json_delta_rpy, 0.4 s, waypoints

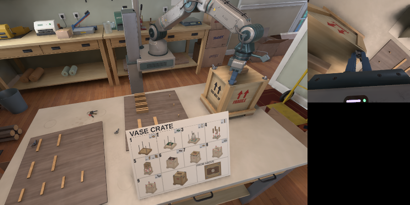R 302 -615 278, -1 0 -100, -76 -65 1, 13. Base. Camera -216 -1146 687, 15 74 -66, 98 -21 -3

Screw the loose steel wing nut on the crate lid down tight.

{"arm": {"position": {"x": 0.1, "y": -0.2, "z": -0.2}, "rotation": {"roll": -0.3, "pitch": -0.3, "yaw": -38.6}, "grip": 0.00}}
